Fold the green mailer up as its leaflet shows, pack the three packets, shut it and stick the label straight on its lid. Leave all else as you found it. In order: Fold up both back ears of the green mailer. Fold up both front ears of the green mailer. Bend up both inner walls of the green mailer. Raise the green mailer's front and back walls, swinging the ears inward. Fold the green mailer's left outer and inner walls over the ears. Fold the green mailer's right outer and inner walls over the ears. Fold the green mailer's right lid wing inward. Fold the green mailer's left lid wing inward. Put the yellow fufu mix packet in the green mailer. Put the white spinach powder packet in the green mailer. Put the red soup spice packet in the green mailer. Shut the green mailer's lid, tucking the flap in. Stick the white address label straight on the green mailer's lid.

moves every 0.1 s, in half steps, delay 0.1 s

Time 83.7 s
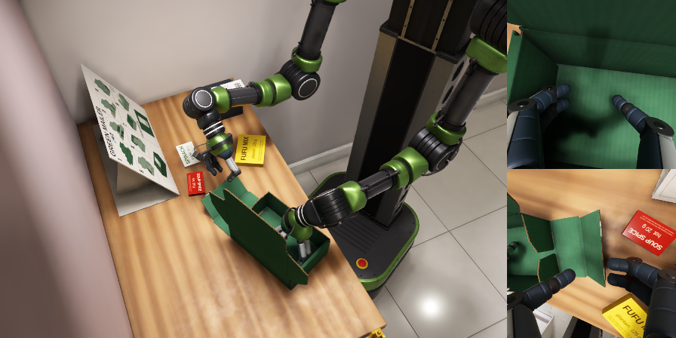C551 R471759453507596473431524569037t500472630i512527631m488526631e529724522 L515777397474590464425506566060t500539646i512462647m488462646e616725451

R477510502482500483500t500509496i500494498m500494498
R479514503482500481500t500503500i500498500m500499500
R479520503482500481500t500507497i500493498m500494498
R480526505482500481500t500501502i500498501m500498501
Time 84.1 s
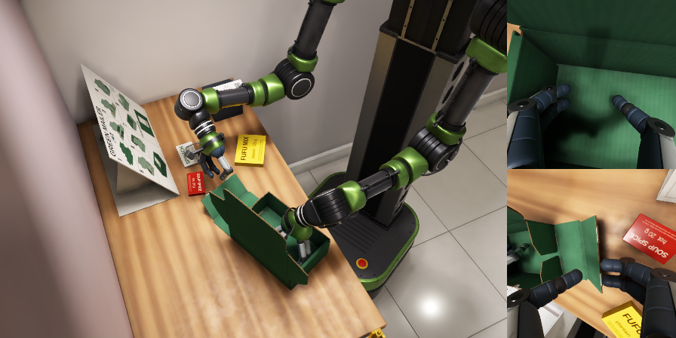C551 R467760453516592464434537566021t500481628i512519630m488519630e524723521 L515777396475590464425506566060t500539645i512462647m488462646e616725451

R484532506482500481500t500504499i500497499m500497499
R488532507484500483500t500510495i500492497m500492497
R490526506487500486500t500499501i500500501m500500501
R495518503
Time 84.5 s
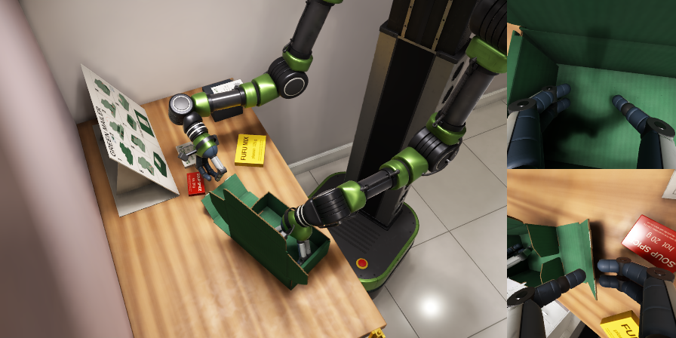C551 R464765454525586456438549561011t500486626i512515629m488515629e520722521 L515777396475590463425506566060t500539645i512462647m488462646e616725451

R498510501495500497500
hold
Rt500499501
hold
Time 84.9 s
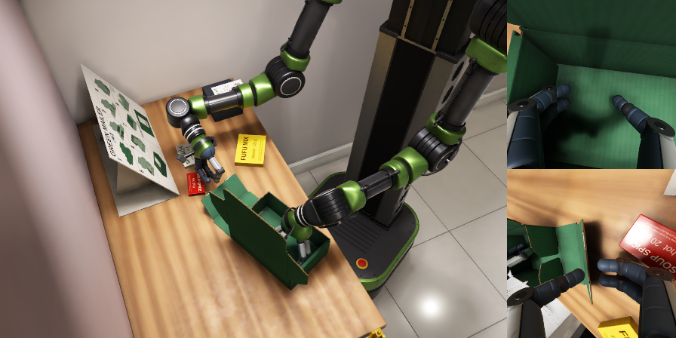C551 R464767454528583452440554559017t500483629i512516630m488517630e518721521 L515777396475590463425506566060t500539645i512462647m488462646e616725451

Lt500500501
hold
hold
Lt500501501m500500502
R503500497
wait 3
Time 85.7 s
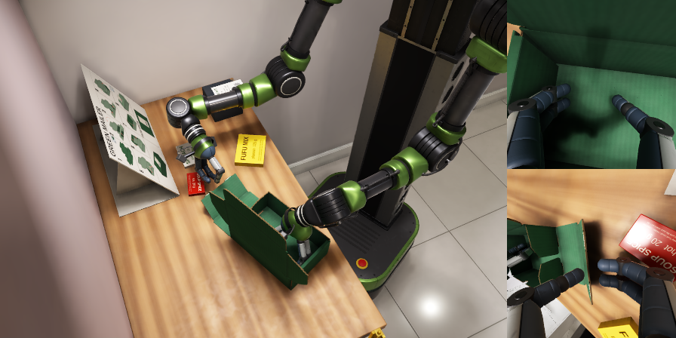C551 R464767454528583452440554559017t500482630i512516631m488517631e518721521 L515777397475590464425506566060t500539646i512462647m488462647e616725451

hold
R512514487
R523526477
R531538469
R530538471
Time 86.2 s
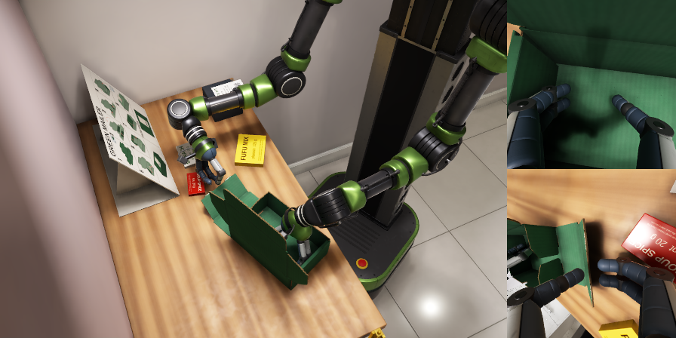C551 R465768453528583452440554559017t500482630i512516631m488517631e519721521 L515777397475590464425506566060t500539646i512462647m488462647e616725451

R525528478
hold
Lt500501500
Rt500504500i500496500m500496500
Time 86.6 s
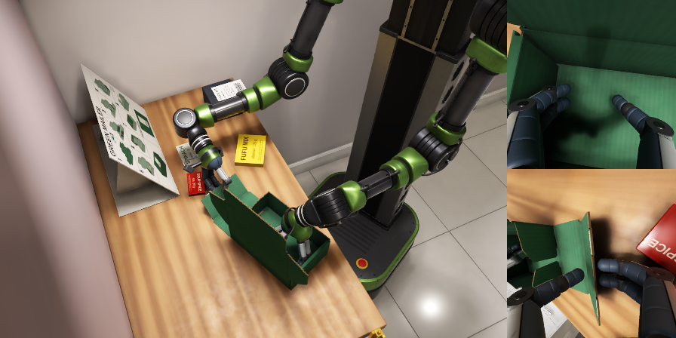C551 R469773449528583452440554559017t500482630i512516631m488517631e521722521 L515777396475590464425506566060t500539646i512462647m488462647e616725451

Rt500505500i500495500m500495500
Rt500505500i500495500m500495500
Rt500505500i500495500m500495500
Rt500505500i500495500m500495500
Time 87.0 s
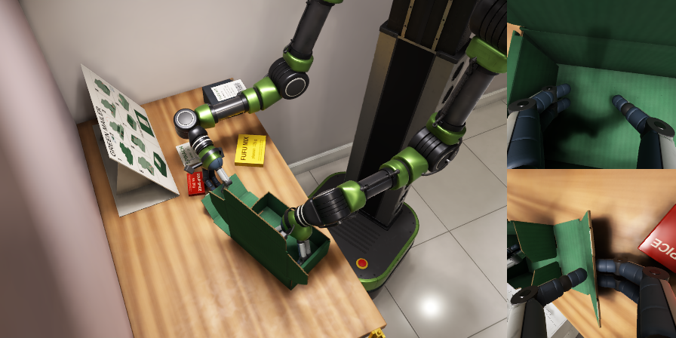C551 R469773449528583452440554559010t500486630i512513631m488513631e521722521 L515777396475590463425506566060t500539645i512462647m488462647e616725451

Rt500505500i500495500m500495500
Rt500505500i500495500m500495500
Rt500501499i500499499m500499499
Rt500504496i500497497m500498497
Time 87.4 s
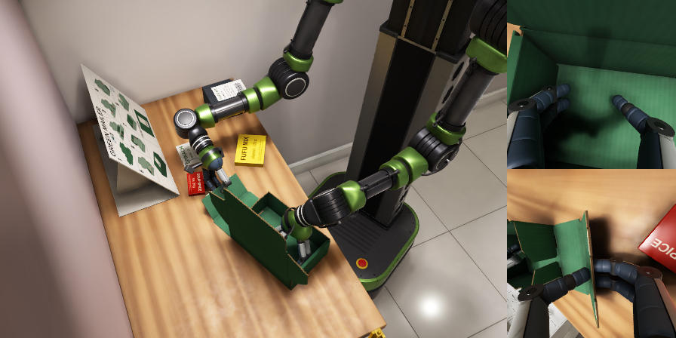C551 R469773449528583452440554559000t500491630i512508631m488508631e521722521 L515777396475590463425506566060t500539645i512462647m488462647e616725451

Rt500507494i500495496m500495496
Rt500508495
Ri500494497
Lt500501501
hold
R502494499501500502500
R514470485507502512500
